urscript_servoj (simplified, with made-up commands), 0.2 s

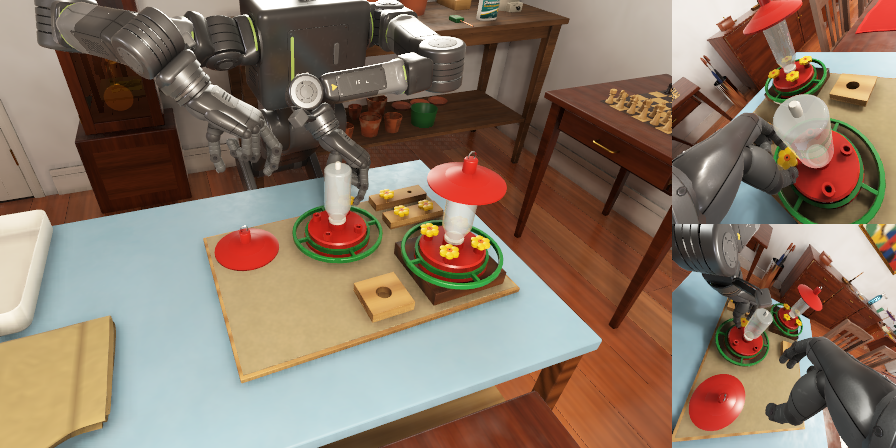R joints 139 63 -125 92 -47 66 135, 485 -306 1030, 1 -1 -100, 43 90 0, 62, tips 15 8 124, 24 85 126, 7 85 126, -10 40 66, -22 39 59. L joints 96 -7 -95 92 60 -111 151, 448 -95 883, 17 -15 -97, -62 -79 1, 17, tips 16 -25 124, 16 -67 125, 7 -45 63, -10 -43 56, -22 -42 51. Torso joints 224. Base. Camera 1129 -451 1405, -71 35 -61, 43 90 1
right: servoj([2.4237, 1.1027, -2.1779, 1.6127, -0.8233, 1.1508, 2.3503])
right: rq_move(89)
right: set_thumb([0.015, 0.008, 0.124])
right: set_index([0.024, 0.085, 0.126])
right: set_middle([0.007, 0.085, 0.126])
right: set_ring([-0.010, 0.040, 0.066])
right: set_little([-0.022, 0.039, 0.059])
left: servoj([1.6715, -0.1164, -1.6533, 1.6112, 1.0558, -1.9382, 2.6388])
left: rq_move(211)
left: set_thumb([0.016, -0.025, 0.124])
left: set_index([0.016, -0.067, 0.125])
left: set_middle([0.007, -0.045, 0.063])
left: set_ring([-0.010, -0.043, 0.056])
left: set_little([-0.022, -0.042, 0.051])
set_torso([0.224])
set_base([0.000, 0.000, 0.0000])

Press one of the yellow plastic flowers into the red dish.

right: set_thumb([0.014, 0.008, 0.124])
right: set_index([0.024, 0.086, 0.125])
left: servoj([1.6633, -0.1167, -1.6597, 1.6136, 1.0473, -1.9339, 2.6452])
left: rq_move(251)
left: set_thumb([0.017, -0.047, 0.117])
left: set_index([0.019, -0.045, 0.118])
left: set_ring([-0.010, -0.044, 0.056])
left: set_little([-0.021, -0.041, 0.052])
set_base([0.000, 0.000, 0.0001])
